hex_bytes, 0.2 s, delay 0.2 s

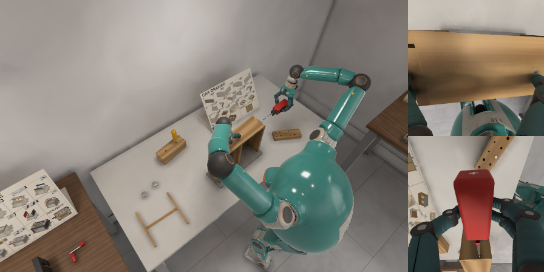R 434 1132 1057, -16 98 -15, 66 0 -75, 35, tips 0 -26 145, 12 26 146, -12 26 146. L 103 1139 770, 12 98 12, 75 -17 64, 126, tips 0 92 134, 12 -91 135, -12 -91 135. Base. Camera 1403, -1 80 60, 100 2 0

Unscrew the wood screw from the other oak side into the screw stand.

8327FE7F4800800800D6C8008008008008008008008008008008008008008008000008008008008008008008007F1807800800800
